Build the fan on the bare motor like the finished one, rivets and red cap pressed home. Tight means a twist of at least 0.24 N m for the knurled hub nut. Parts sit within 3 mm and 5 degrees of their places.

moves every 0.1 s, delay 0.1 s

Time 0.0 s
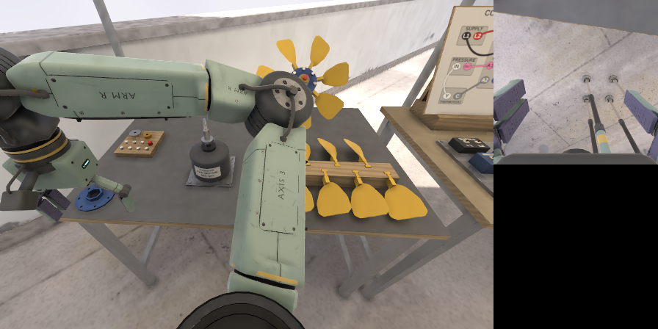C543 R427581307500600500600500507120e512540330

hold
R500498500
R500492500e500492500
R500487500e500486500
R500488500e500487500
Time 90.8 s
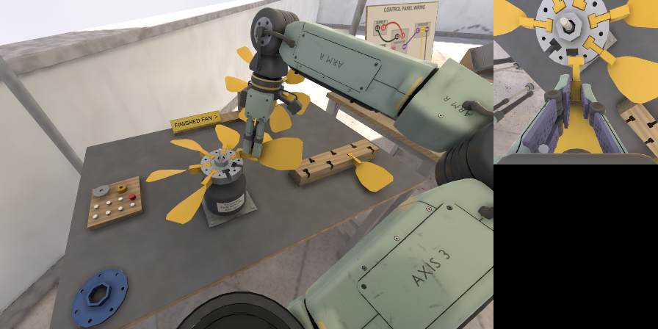C543 R502578352486599491530513595013e567534288

R496511499
R500504500
Re501504502
hold
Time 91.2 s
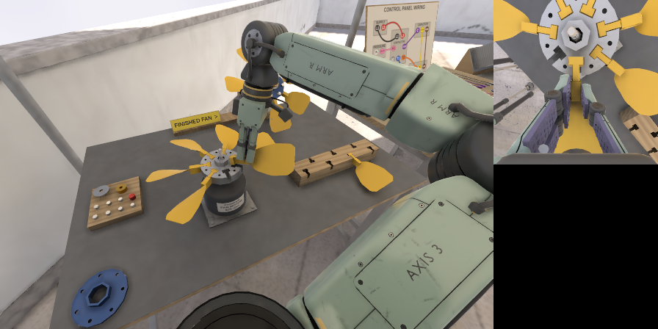C543 R499582352486599490529513595013e566535290

hold
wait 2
R500501500
R500503500
R500505499
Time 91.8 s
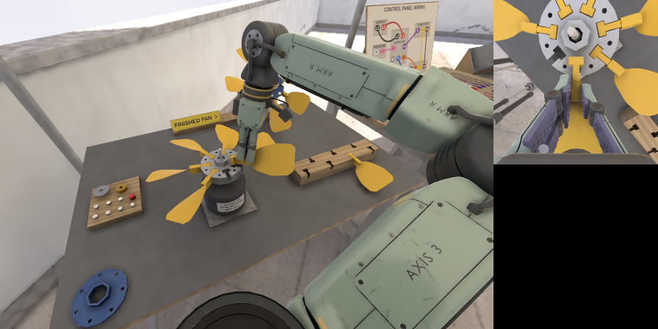C543 R499582352486599490529513595013e566536290

R500504500
R500502501
R499501502
R498501502
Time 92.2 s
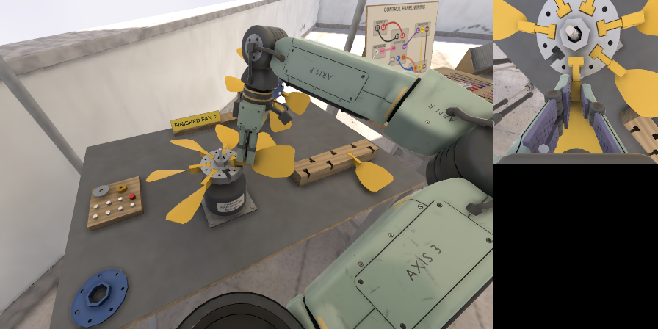C543 R499583352486599490529513595013e567537290

R499501501501500501500
R501502499503500502500
R502503498504500504500
R502504498505499505500
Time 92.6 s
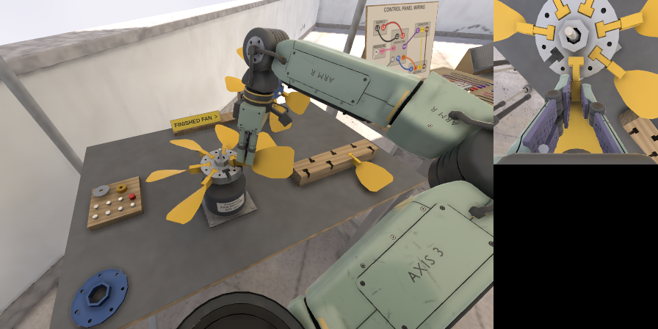C543 R499584352484599493528511595013e568537290

R502504498505499506500
R502504498505499505500
R502505498505500505500
R502505498504500505500
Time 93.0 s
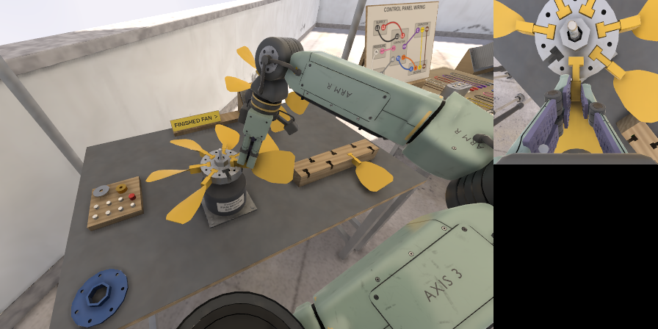C543 R500586351476597501526506596013e573542284

R502505498504500505500
R502505499504499504500
R501506499504499503500
R501506499503500503500
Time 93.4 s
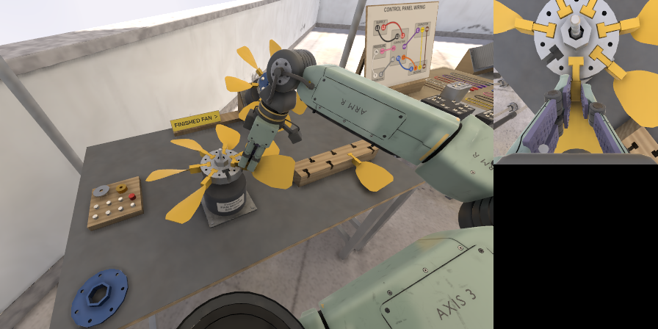C543 R501588351469595507526501597013e577547279

R501505499502500502500
R501505500
R500506500
R500505500
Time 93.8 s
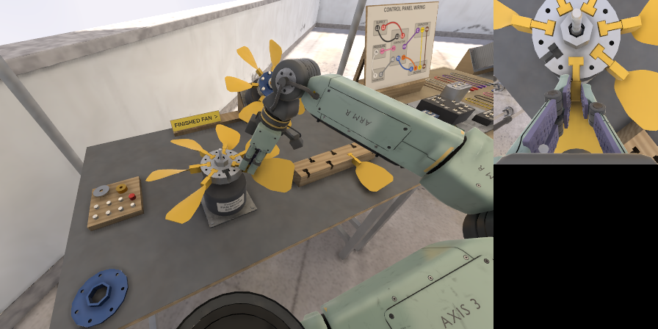C543 R501591350467594509526500597013e579550277

hold
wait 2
R501500500500500500510
hold
hold
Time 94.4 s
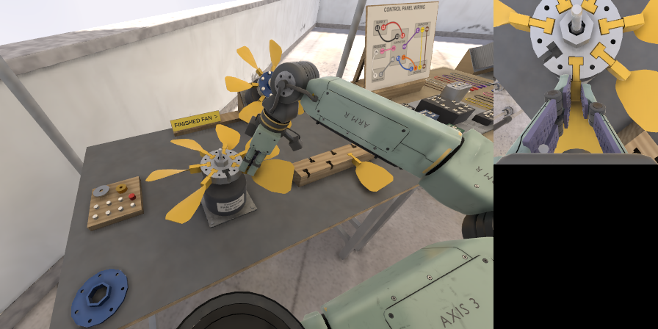C543 R501592350467594509525500597013e579550277

hold
hold
hold
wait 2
R501485501500500500503
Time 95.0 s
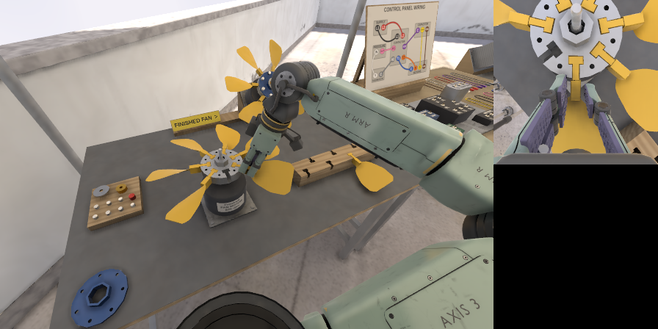C543 R501592350467594509526500597023e579550277

R504471502500501500500
R519463507500504500500
R535466514500507500500e500492491
R549478519500510501500e503499490
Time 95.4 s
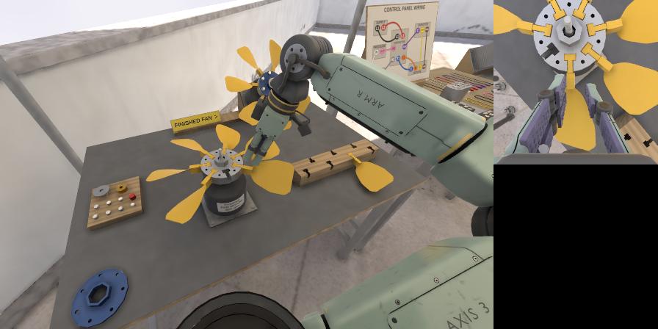C543 R507580352467594511529500596026e578546276

R555492521500512501500e505504489
R557503522500513500500e505506490
R557509523500513500500e505509493
R558514523501514500500
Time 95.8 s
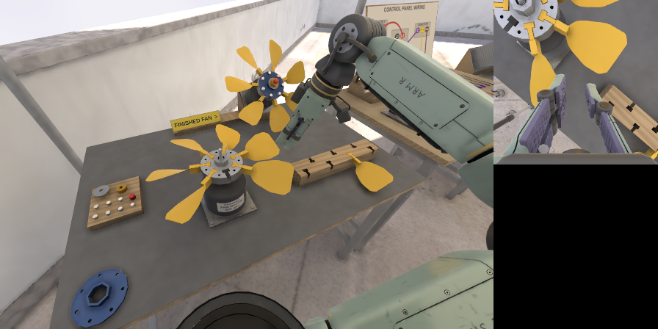C543 R529576361468594516545500589026e580547272

R558516522501515500500
R557517522501516500500
R556518522500516500500
R557520522500516499500
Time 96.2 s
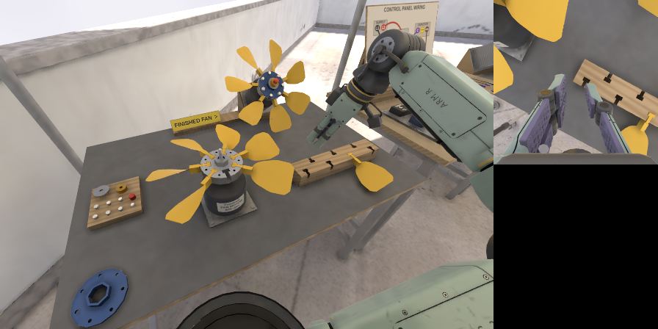C543 R554583371471593523563500577026e581551270

R556520522501515499500
R554520522501515499500
R555523522501515500500
R553526521501514500500
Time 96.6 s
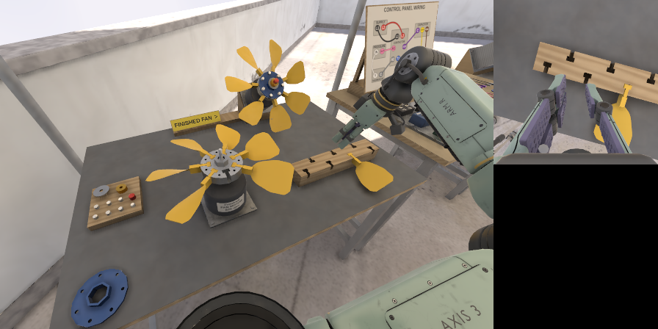C543 R578591379477593529579501562026e581554274

R553530521501513499500
R548535520501512499500
R541539517501511499500
R527537511501508499500
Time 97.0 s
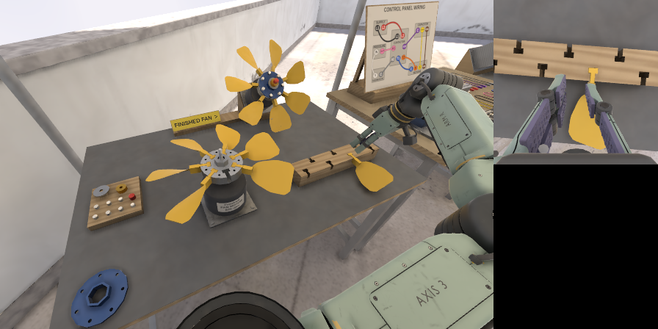C543 R599604387482593533589501546026e580561282

R513530506
R504517503500502499500
R500506501
hold
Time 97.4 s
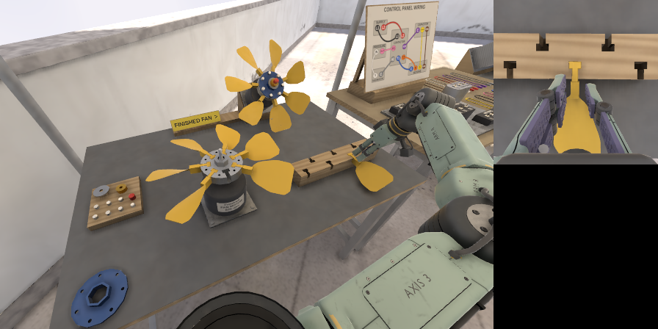C543 R604614390484593534591500541026e579567286

R500500500
R500502500
R499509499
R499515498
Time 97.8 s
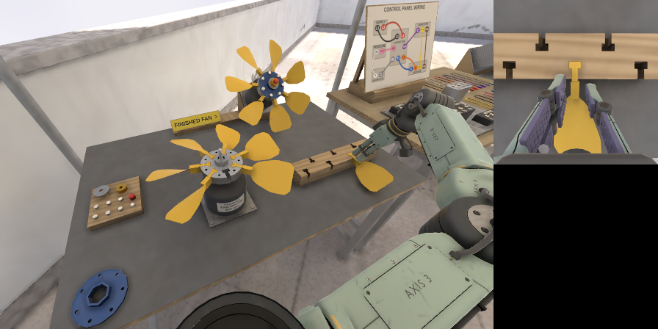C543 R604615390485593534591500541026e580567286

R500516498501499500500
R500514499
R500508500500500500500
hold
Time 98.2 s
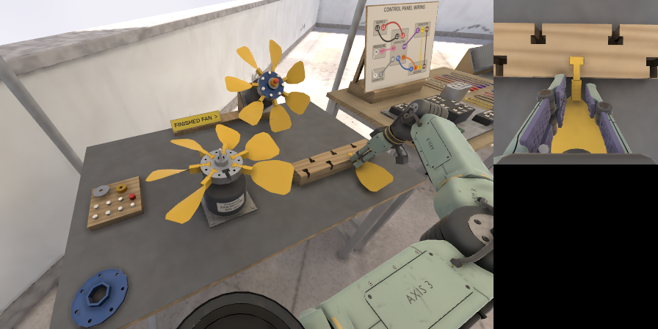C543 R604621389484592535591500542026e581570284

hold
R500499500500500500481
R500500500
hold
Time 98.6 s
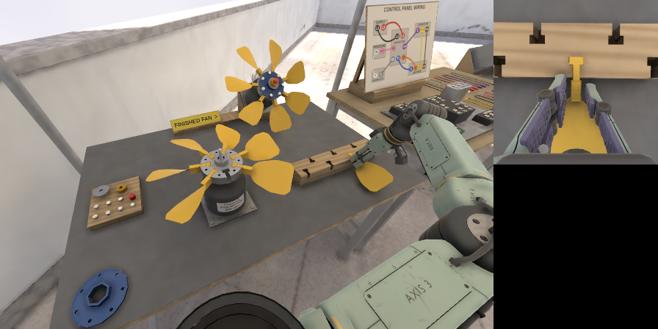C543 R604621389484593535591500542023e581570284

hold
hold
hold
hold
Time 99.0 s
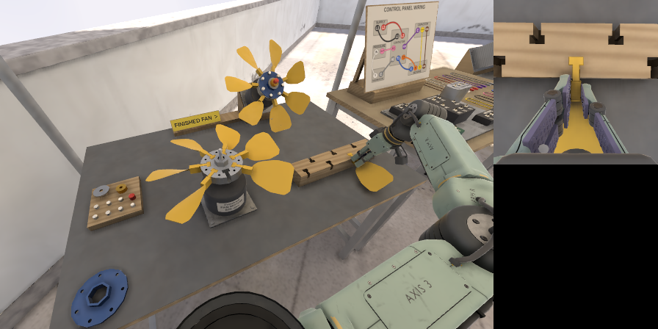C543 R604621389484592535591500542013e581570284

hold
hold
hold
R500490500
R499478499500499500500
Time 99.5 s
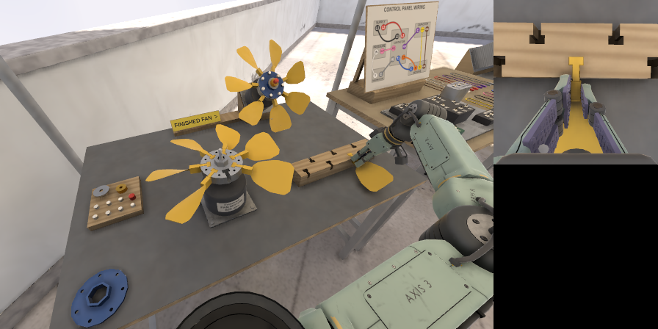C543 R604621389484592535591500542013e581570284

R494466497500492500500
R487462494499482500500
R479465491498471500500
R473471488498463499500
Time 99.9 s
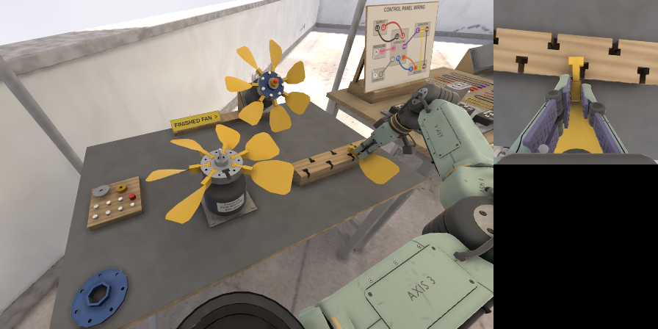C543 R602611388482593533587500549013e579565285

R470476487498458499500
R469480486498456499500
R469483486498454499500
R470485485498454498500
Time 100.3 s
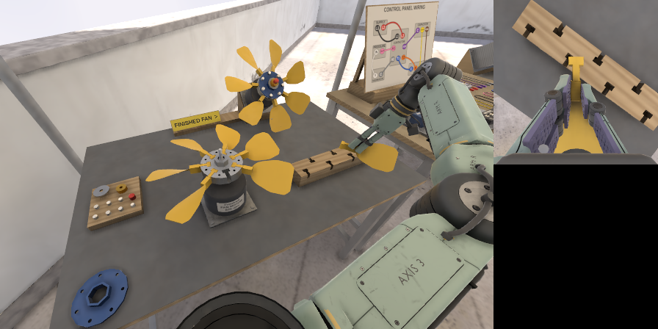C543 R591599383469594517550500587013e575560292

R470486486498454498500
R471487486498454498500e487485512
R472489487499453498500e488479507
R473490487500453498500e491481503
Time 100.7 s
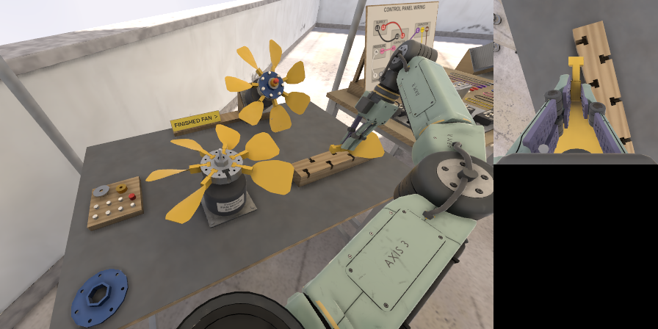C543 R577592376470595490476502597013e570555298

R473491487500454498500
R474491487500454498500
R475491488501453498500
R474491488502452499500e499485493
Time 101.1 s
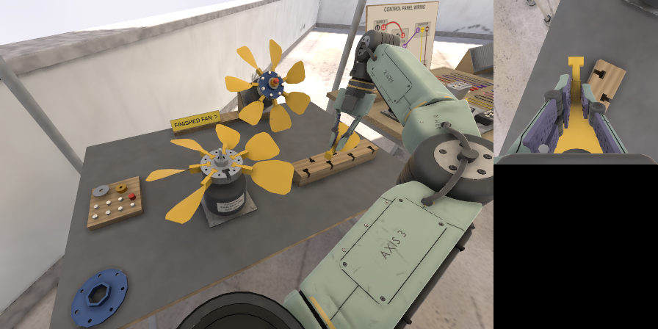C543 R566588371486596474420504560013e567549298

R474491488502452499500e500485491
R474491488502452499500e502490490
R475492489502453500500
R474492490502453500500
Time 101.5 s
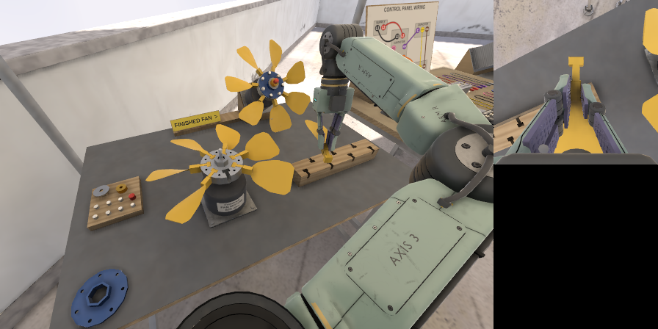C543 R554584366508597475400506493013e568543294

R474492490502453501500
R474492489502452501500
R474492489502452501500
R474492490502453502500
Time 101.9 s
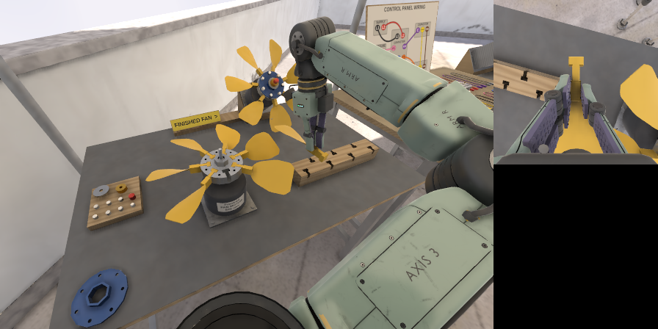C543 R543581361522597489429508430013e570542289

R473491490501453502500e507499486
R473492489501454503500e505496486
R472492489500454503500e506503490
R471493489500453503500
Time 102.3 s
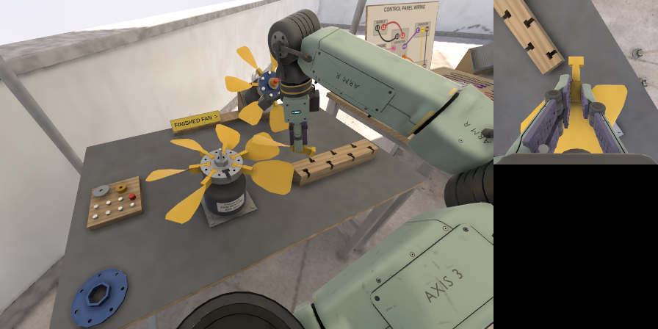C543 R532578357521598507490510401013e573541284

R470493489500453503500e507512497
R470493488500454503500e504504495
R470494487499455503500e503507500
R469495487499454502500e501507504
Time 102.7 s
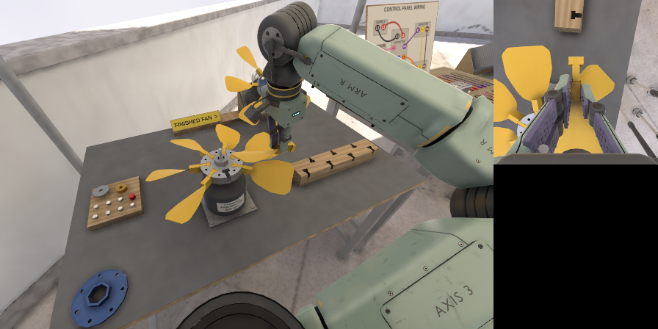C543 R519575352508598518555511417013e575545282

R468496487498455502500e499504506
R465496485498455502500e497508514
R465498485498457502500e495504514
R464502485498456502500e493503516
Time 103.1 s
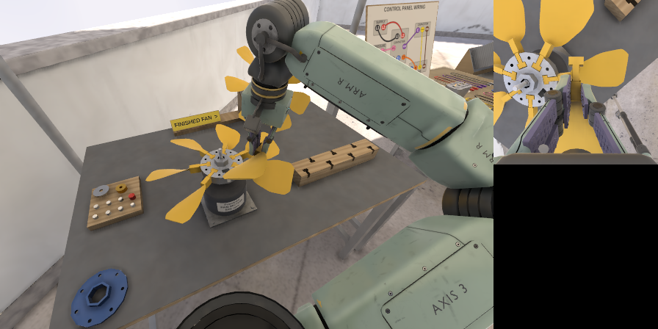C543 R505573346494598517594511468013e575548285

R467511485498460501500e493511521
R471518487498464501500e494521525
R483520492498477501500e497518516
R493518497499489500500e501507503
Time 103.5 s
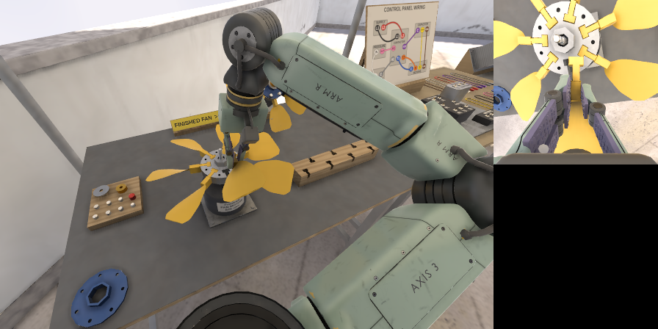C543 R491577340485599507595513527013e572552293

R499511499500496500500e502500497
Re501498497
R500500500
hold
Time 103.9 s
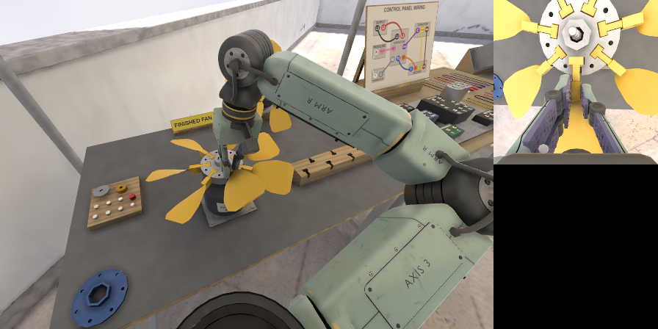C543 R489582339484599505592513537013e572554294

hold
hold
hold
R501500501
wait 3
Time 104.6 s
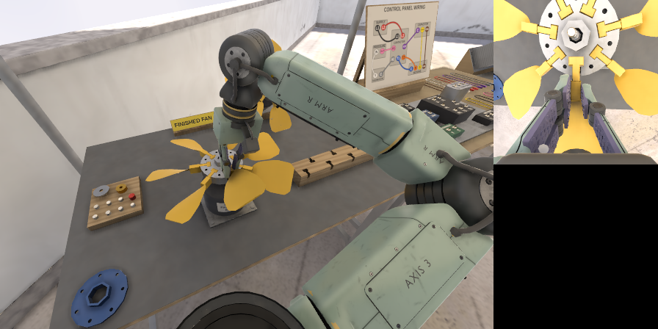C543 R489582339484599505592513536013e572554294

hold
R500502499
R500504499499501500500
R500504500
R500503501
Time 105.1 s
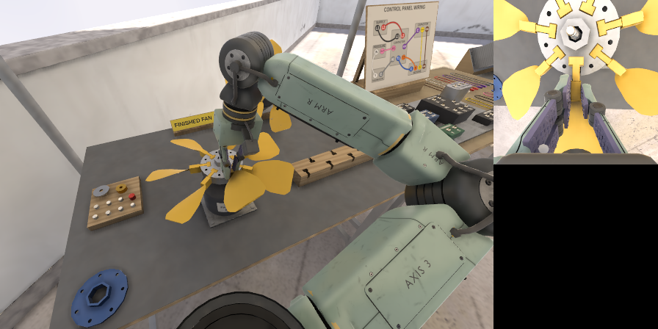C543 R489583339484599504592514536013e573554294

R500501502
R500501502
R500501501501500500500
R500502500503500500500
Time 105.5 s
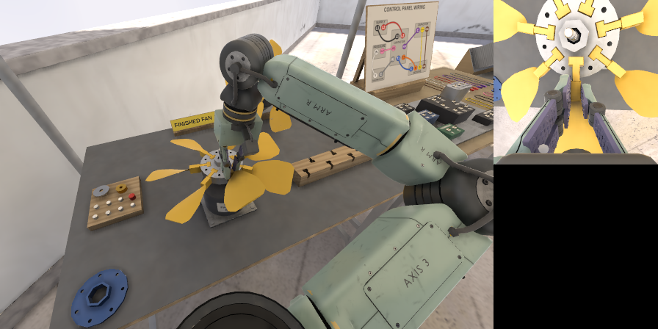C543 R489584340484599504592514536013e572554294

R500502498505500499500
R500503498507499499500
R500504497507499499500
R500504497507499499500
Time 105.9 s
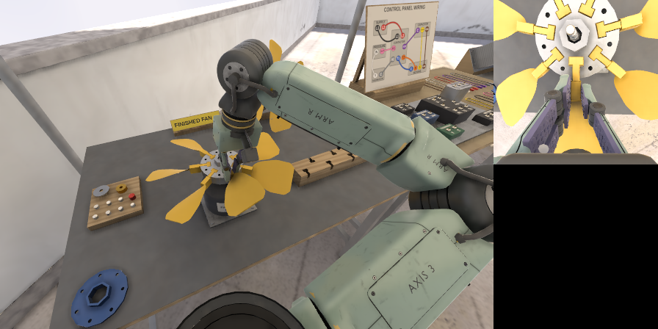C543 R489585339485598511592510537013e574555292

R500505497507500499500
R500505498507500499500
R500505498506500499500
R500505498505499500500
